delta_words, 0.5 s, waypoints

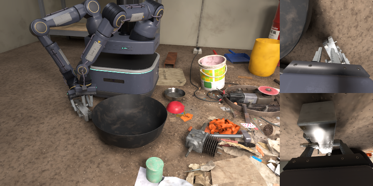R -351 660 1071, 38 77 -52, 80 0 59, 81. L -293 599 1004, 0 100 0, -99 0 -11, 29. Camera 695, 0 46 89, 100 -1 0

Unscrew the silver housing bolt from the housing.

R down 2 tipaway 0 close 10 L right 1 down 33 near 2 ccw 1
